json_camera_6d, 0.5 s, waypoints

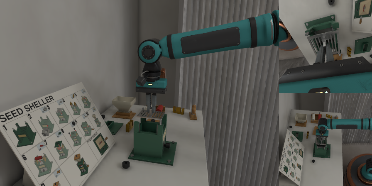R 46 63 811, 1 95 31, -97 -7 25, 7. Camera 446, 1 -97 -25
{"arm": {"position": [0.046, 0.063, 0.811], "rotation": [-0.256, 0.305, -0.917, -0.967, -0.068, 0.247], "gripper": 0.007}}

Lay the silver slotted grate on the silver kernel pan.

{"arm": {"position": [0.046, 0.096, 0.820], "rotation": [-0.246, 0.333, -0.910, -0.968, -0.038, 0.247], "gripper": 0.000}}
